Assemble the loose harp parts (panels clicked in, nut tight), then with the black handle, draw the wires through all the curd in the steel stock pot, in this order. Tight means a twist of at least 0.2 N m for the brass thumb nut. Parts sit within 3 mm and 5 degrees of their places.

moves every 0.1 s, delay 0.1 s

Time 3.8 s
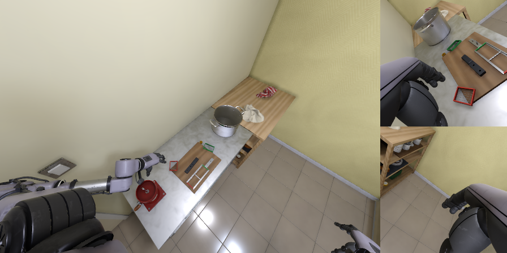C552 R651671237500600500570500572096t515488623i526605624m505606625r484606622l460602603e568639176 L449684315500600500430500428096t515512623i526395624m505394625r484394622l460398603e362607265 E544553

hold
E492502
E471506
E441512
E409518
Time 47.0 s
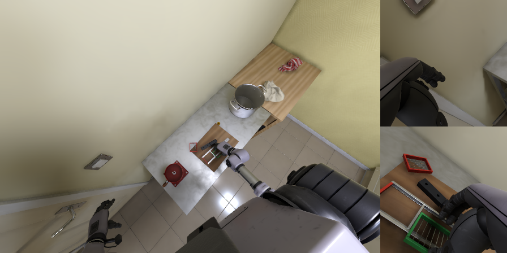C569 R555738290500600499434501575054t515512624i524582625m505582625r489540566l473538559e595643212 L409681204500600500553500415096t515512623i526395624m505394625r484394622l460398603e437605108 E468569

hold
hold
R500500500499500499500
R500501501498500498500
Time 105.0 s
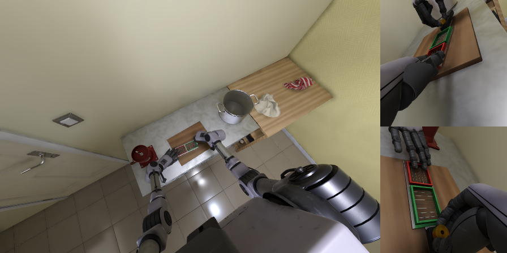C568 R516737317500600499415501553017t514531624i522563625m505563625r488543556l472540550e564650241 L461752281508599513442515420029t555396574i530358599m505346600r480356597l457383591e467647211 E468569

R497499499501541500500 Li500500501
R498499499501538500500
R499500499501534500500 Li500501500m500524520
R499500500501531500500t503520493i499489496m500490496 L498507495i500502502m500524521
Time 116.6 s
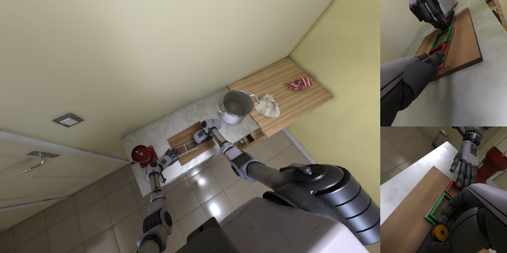C568 R516737317499600502432500427030t515524625i522569625m505569625r489540566l473538559e553646273 L461751281508599513442516420029t555396574i530357597m505347602r480356597l456380588e467647210 E468569

R500500499499454498500t500504500 Lm500523518
R500500500499463498500t500501500
R501500499499478498500i500499500m500499500
R501500499499491499500t500499500
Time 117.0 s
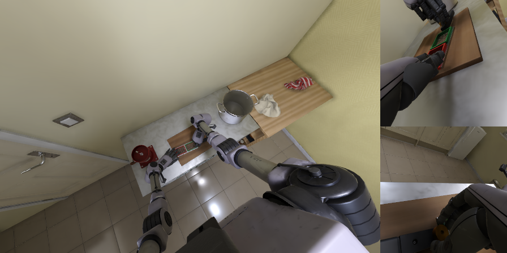C568 R516737318499600501477500403027t515526625i522568625m505568625r489540566l473538559e538638284 L461751281508599513442515420029t555396574i530357597m505347602r480356597l456380588e467647211 E468569

R501500498 Lm500523519
hold
hold
hold
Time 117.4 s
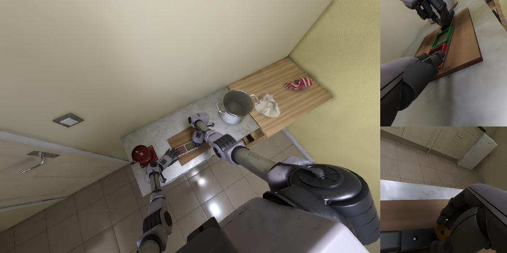C568 R516737317500600500479500402027t515526625i522568625m505568625r489540566l473538559e538637285 L461751281508599513442515420029t555396574i530357597m505347602r480356597l456380588e467647211 E468569

hold
hold
R500501498
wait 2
Lm500523520
hold
Rt500503500i500497500m500497500
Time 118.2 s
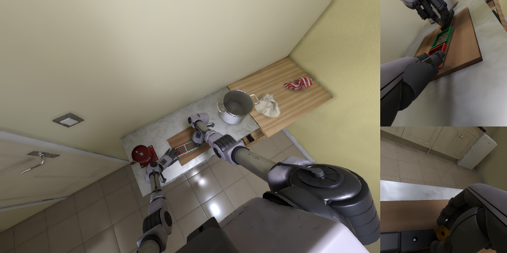C568 R516737317500600500479500402026t515526625i522567625m505568625r489540566l473538559e538637285 L461751281508599513442515420029t555396574i530357597m505346602r480356597l456380588e467647211 E468569

R499501499t500505500i500495500m500495500
Rt500505500i500495500m500495500
Rt500500499i500496500m500498500 Lm500522519
Rt501511497i500496499m500496498r500500499l500500499
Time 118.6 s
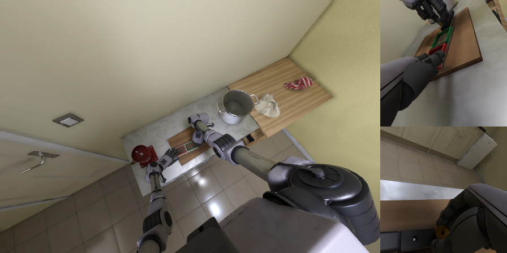C568 R516737317500600500479500402020t515529624i522563626m505564625r489540566l473538559e537637285 L461751281508599513442515420029t555396574i530357597m505346602r480356597l456380588e467647211 E468569

Rt502524492i499490496m500490495r500500497l500500498
R500500499t503534486i499485494m500485493l500500497 Lm500522518
Ri499485494r500500497
R500500498500503500500i499484494m500485493r500500497l500500498
R499499499500512500500r500500497l500500498 Lm500522518
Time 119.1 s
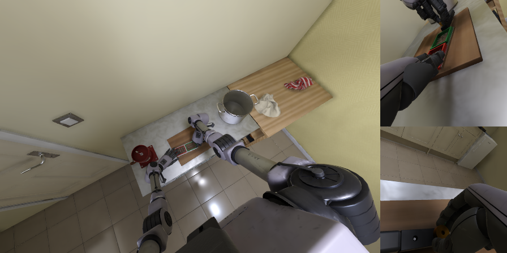C568 R516737317500600500475500403017t515531624i522563625m505563625r489540561l473538556e538638285 L461751281508599513442515420029t555396574i530357597m505347602r480356597l456380588e467647210 E468569

R499499498500524500500r500500497l500500498
R499499499500537500500
R499499499500547500500r500501497l500501498 Ll500501500
R499499499500554501500
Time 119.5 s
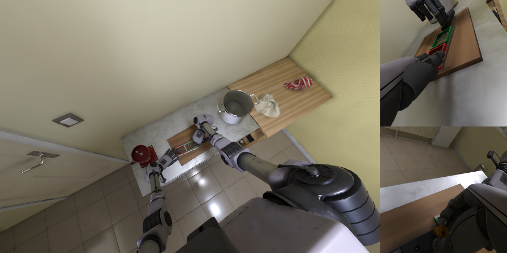C568 R516737317501600500433501426017t514531624i522562625m505563625r489540558l473538554e551645274 L461751281508599513442516420029t555396574i530357597m505347602r480356597l456380589e467647211 E468569

R500500498500557501500t505530488i499485495m500485494r500501498l500501498 Ll499497497
R500500499500558501500
R499499499501558500500t506529488i499486495m500486494r500501499l500501499
R499499499501559500500t506528489r500502499l500501499
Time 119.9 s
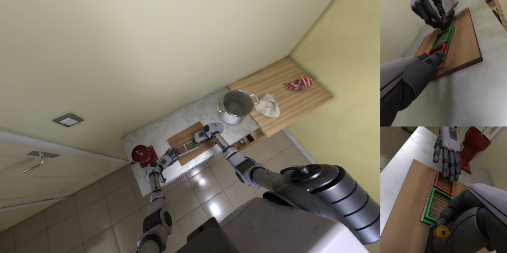C568 R516737317501600499400501501017t514531624i522563625m505564625r488542556l472539552e565650254 L461751281508599513442515420029t555396574i530357597m505347602r480356597l456379587e467647211 E468569

R499499499501555500500t505526490i499487495m500486494 Ll500501500
R498499500501550500500t504525490m500487494
R498499500502544500500t504525491
R498500500502540499500i499488496m500488495 Ll499497496
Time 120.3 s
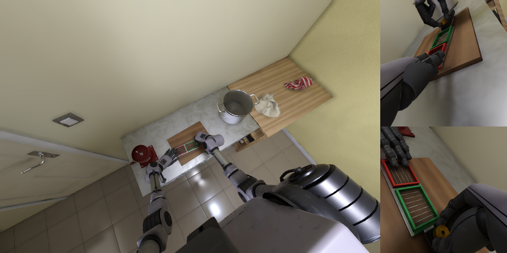C568 R515737316499600499432500573017t515531624i522563625m505563625r488543555l472540551e562650236 L461751281508599513442515420029t555396574i530357597m505347602r480356597l457382590e467647211 E468569

R499500500501535499500t504526490i499487496m500487495
R499500500501533499500
R500500500501530499500t502516495i499492498m500492497
R500500500501527500500t500503499i500498499m500499499
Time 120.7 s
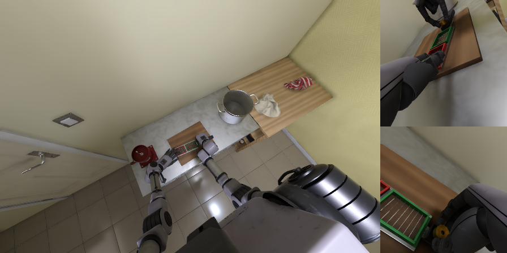C568 R515737316500600500473500596018t515531624i522563625m505564625r488543555l472540551e555649231 L461751281508599513442515420029t555396574i530357597m505347602r480356597l456381589e467647211 E468569

R500500500501516500500t500499500i500500499m500501500
R500500500500495500500i500501500
R500500499500478500500t501500500i500501500m500501500
R500500499500471500500t500500499i500501500
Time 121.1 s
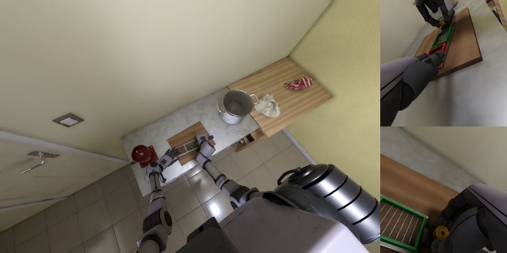C568 R515737317500600500467500594022t515528625i522565625m505565625r488543555l472540551e555649231 L461751281508599513442515420029t555396574i530357597m505347602r480356597l456381589e467647211 E468569

R500500499500469500500t500497500i500504500m500504500
R500499500500468500500t499494500i500505500m500505500r500498504l500499503
R500499500500463500500i500503500m500503500r500499505l501498505
R501500499500458500500t500498500i500501500r500499505l501498506
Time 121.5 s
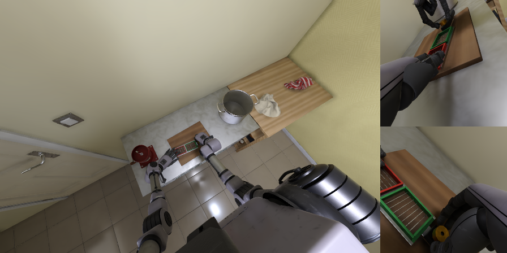C568 R515737317500600501427500569031t515523624i522569625m505570625r488542559l473539554e561650236 L461751281508599513442515420029t555396574i530357597m505347602r480356597l456381589e467647211 E468569

R502500499499453500500t500501500r500499505l500499505
R502500500499449500500r500499505
R502500500499447500500r500499504
R502500500499445500500l500500501
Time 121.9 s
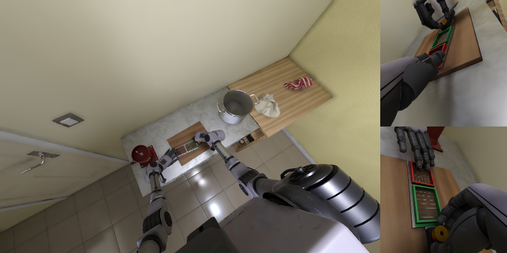C568 R516737317500600501400500503030t515524624i522569625m505570625r489541565l473538559e566650253 L461751281508599513442515420029t555396574i530357597m505347602r480356597l456381589e467647210 E468569

R502500500499446500500
R501500500499446500500
R501500499499446499500
R501500499499446498500
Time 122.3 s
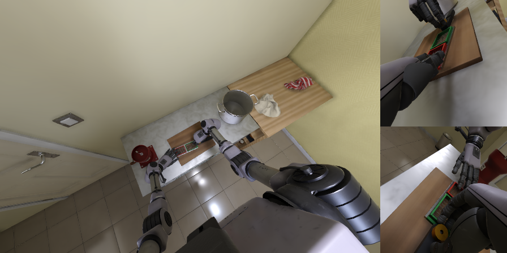C568 R516737317499600502427500432030t515524624i522569625m505570625r489540566l473538559e554646272 L461751281508599513442515420029t555396574i530357597m505347602r480356597l456381589e467647210 E468569

R500500499499450498500t500502500m500499500
R500500500499460499500t501509498i500496499m500495498r500500499l500500499
R502501499499475498500t500502500i500499500m500499500r500500501l500500501
R502500498499488498500t501508498i500496499m500496499r500500499l500500499
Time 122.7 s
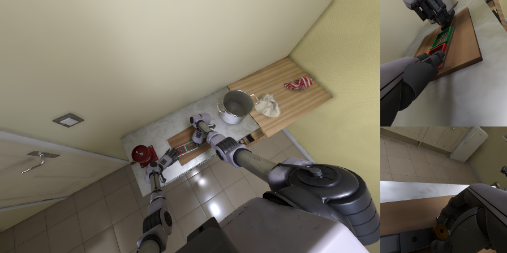C568 R516737317499600500478500403023t515529624i522567625m505567625r489540566l473538560e538638284 L461751281508599513442515420029t555396574i530357597m505347602r480356597l456381589e467647210 E468569

R501500498t500497501i500501501m500501501r500500501l500500501 Lm500521518
hold
Rt500496501
Rt500499500i500497500m500497500
R500500498i499494500m500495500
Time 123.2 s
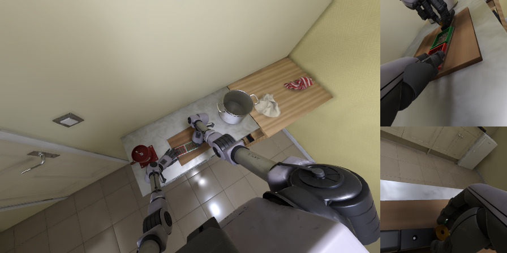C568 R516737317500600500479500402026t515526624i522567626m505567625r489540566l473538560e537637285 L461751281508599513442515420029t555396574i530357597m505346602r480356597l456381589e467647211 E468569

R500500498500505500500i499493500m500495500l500500499
R500500498500514500500t500505499i500497499m500498499
R501500499500527500500t501518495i499492497m500493497r500500497l500500498
R501500499500540500500t503529489i499487494m500488494l500500497
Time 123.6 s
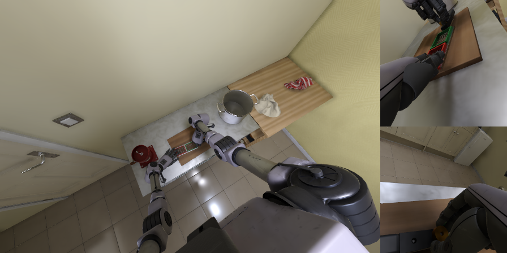C568 R516737317500600500459500409019t515529624i522563625m505563625r489540566l473538559e543641281 L461751281508599513442515420029t555396574i530357597m505346602r480356597l456381589e467647211 E468569

R501500499500550500500t504531487i499484493m500486493r500500497 Lm500522519
R501500499500556501500t505531488i499483494m500485493r500500497l500500498
R500500499501557501500r500500497l500500498
R500499499501559501500r500500497l500500498
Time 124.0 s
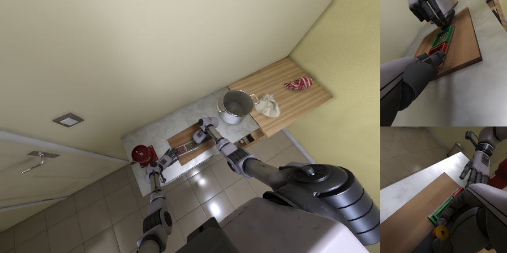C568 R516737316501600500407501463017t514531624i522562625m505562624r489540561l473538556e561649263 L461751281508599513442515420029t555396574i530357597m505346602r480356597l456381589e467647211 E468569

R500500499500559501500r500500497l500500498
R499500499500559500500
R498499499501555500500t505529488r500501497l500501498
R498499499501549500500
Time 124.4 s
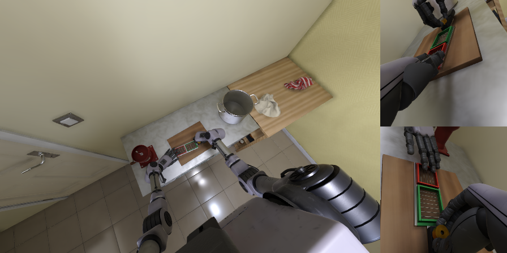C568 R516737316500600499410501544017t514531624i522563625m505562625r488541558l473538553e565651243 L461751281508599513442515420029t555396574i530357597m505346602r480356597l456381589e467647211 E468569

R498500499501544500500t505527489i499484494m500487494l500501498
R498500499501540500500r500501499 Lm500523518
R498500499501536500500i499485494l500501499
R499501499501533499500r500502499
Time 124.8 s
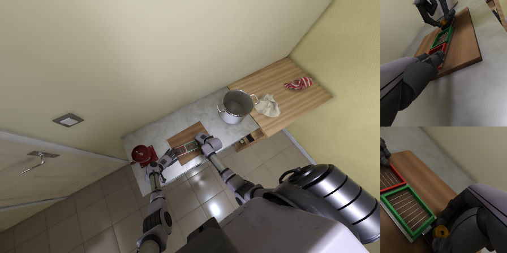C568 R516737316499600499444501583017t515531624i522563625m505562625r488542556l473539552e557649232 L461751281508599513442515420029t555396574i530357597m505347602r480356597l456381589e467647211 E468569

R499500500501530499500t502514496i499492498m500493498r500501500
R499500500501526500500t499500500i500500501m500500501r500499501l500499500 Lm500523519
R499501499501512500500i500501500m500501500
R499501499501491500500t500500499r500499500
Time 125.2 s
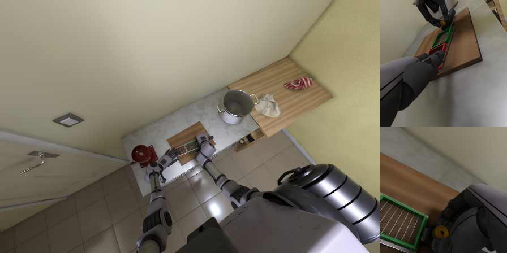C568 R515737316499600500481500598020t514528624i522563626m505563625r488542556l473539551e554649231 L461751281508599513442515420029t555396574i530357597m505347602r480356597l456380589e467647211 E468569

R499500499500476499500i500501499m500501499
R499500499500470499500t501500500i500501500
R499499499500468500500t500496500i500505500m500505500r500500501l500500501
R501499499500467500500t500496500m500505500r500499505l500499504
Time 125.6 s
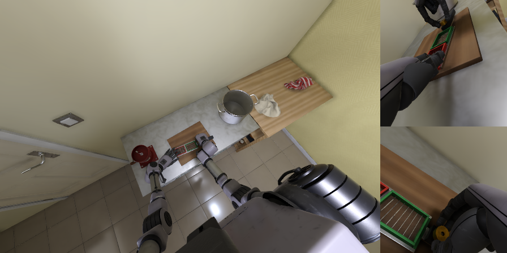C568 R515737316500600500450500586023t515527624i522565625m505565625r488542556l473538551e558649232 L461751281508599513442515420029t555396574i530357597m505347602r480356597l456380589e467647211 E468569

R501500500499462500500t500496500r500499505l500499506 Lm500523520
R502500500499458500500t500499500r500499506
R502500500500453500500r500499505l500500504
R502500500500448500500
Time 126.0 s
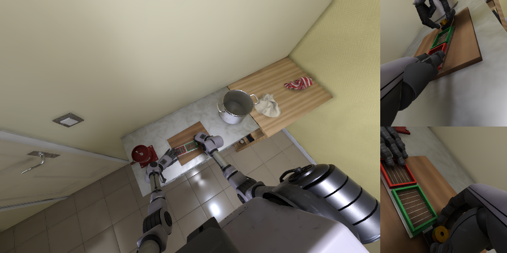C568 R516737316501600501408500538031t515523624i522569625m505570625r489540564l473537558e565651243 L461751281508599513442515420029t555396574i530357597m505347602r480356597l456380589e467647210 E468569

R502500500499445500500r500500502
R501500500498447500500m500500501
R501500500498446500500 Lm500522518
R501500500499445500500
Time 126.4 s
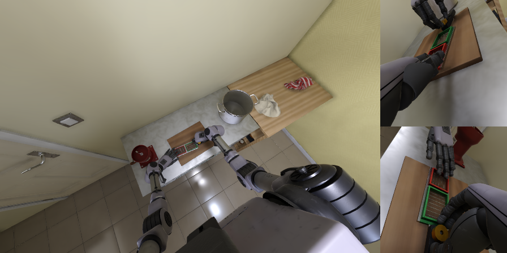C568 R516737316500600501408500461031t515524624i522569625m505570626r489540566l473538559e561649263 L461751281508599513442515420029t555396574i530357597m505347602r480356597l456380589e467647210 E468569

R501500500499446499500
R501500499499446499500t500499501m500499500
R500500500499454499500t500502501i500498500m500498500
R501500499499463498500t501505500i500497500m500496499
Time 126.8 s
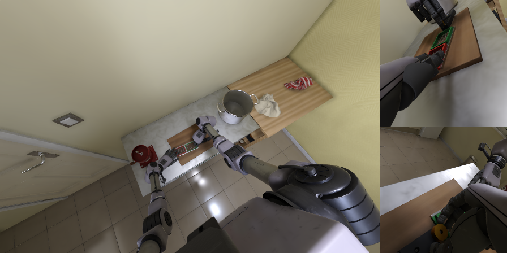C568 R516737317498600501459500409030t515523625i522569625m505569626r489540566l473538559e544641280 L461751281508599513442516420029t555396574i530357597m505347602r480356597l456380589e467647210 E468569

R502500499499477498500t500501500i500500501m500499500
R501500498500489498500t500501500i500499500
Ri500500499m500501500
hold
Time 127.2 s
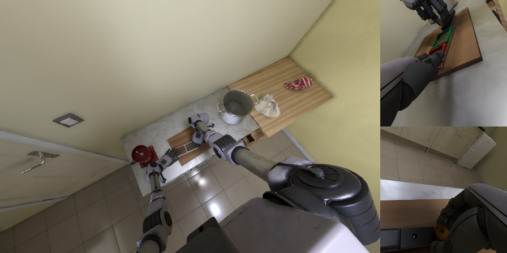C568 R516737317500600501479501402026t515526625i522567625m505568625r489540566l473538559e538638284 L461751281508599513442516420029t555396574i530357597m505347602r480356597l456380589e467647210 E468569

Rt500501500i500499500m500499500
Rt500505500i500497501m500495500 Lm500522518
R501500498t500506500
R501500498499507500500t500505500i500495500m500495500
R501500498499516500500t501508497i500495498m500496498 Lm500522517
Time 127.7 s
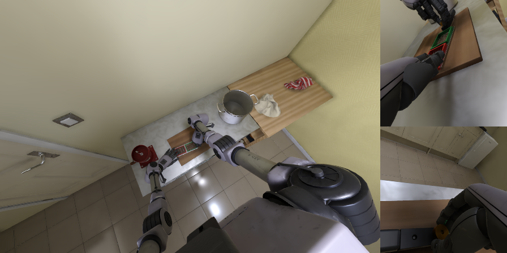C568 R516737316500600500475500403020t515529625i522564626m505564626r489540566l473538559e539638283 L461751281508599513442516420029t555396574i530357597m505347602r480356597l456380589e467647210 E468569

R501500498500529500500t502521493i499490497m500491496r500500498l500500498
R501500498500542500500t504532486i499486494m500486493r500500497
R501500498500552501500t505532486i499485494m500486493r500500497l500500497 Lm500522518
R500500499500556501500r500500497
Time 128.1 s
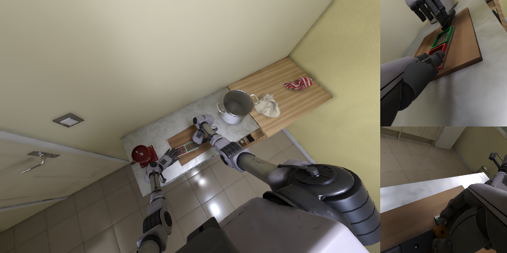C568 R516737316501600500435500424017t514531624i522563625m505563625r489540563l473538557e553646272 L461751281508599513442516420029t555396574i530357597m505347602r480356597l456380589e467647210 E468569

R500499499500558501500m500485493r500500497l500500498
R499499499501560501500i499484495r500500497l500500498
R499499499501559500500
R498499499501559500500r500501497l500501498 Lm500522519
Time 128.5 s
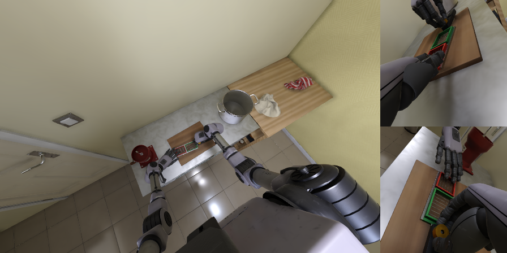C568 R516737316501600500400501499017t515532624i522564625m505563625r489540560l473538555e566650251 L461751281508599513442516420029t555396574i530357597m505347602r480356597l456380589e467647211 E468569

R497499499501554501500
R497499499501548501500t504529488i499485495m500486494r500501498l500501498
R497499500501543500500
R497499500501538500500t505528488i499486495m500487494r500501499l500501498
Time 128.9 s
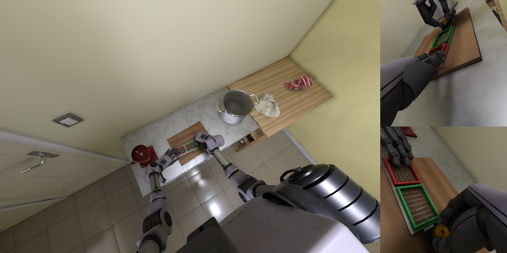C568 R516737316500600499425501567017t514531624i522564625m505563625r488541557l473539552e561650235 L461751281508599513442515420029t555396574i530357597m505347602r480356597l456380589e467647211 E468569

R498500499501534500500t505527489
R498500500501532499500t505525490i499487496m500488495r500501499l500501499
R499500500501529499500t502513496i499494498m500494498
R499500500501526500500t499500500i500499500m500500501r500499501l500499501
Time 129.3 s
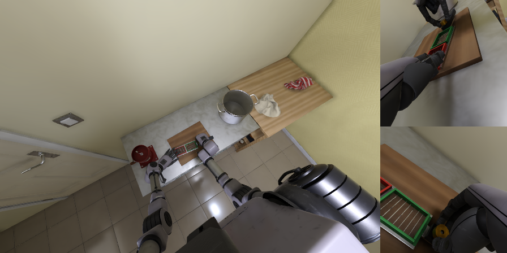C568 R516737316500600499471501596017t515531624i522564625m505563625r488542556l472540551e555649231 L461751281508599513442515420029t555396574i530357597m505347602r480356597l456380589e467647211 E468569

R499500499501510500500t499500500i500501500m500501500r500499501
R499500499501488500500t500500499
R499500499500475500500t501500499i500501499m500501499
R499500499500470500500t500499500i500501500m500501500
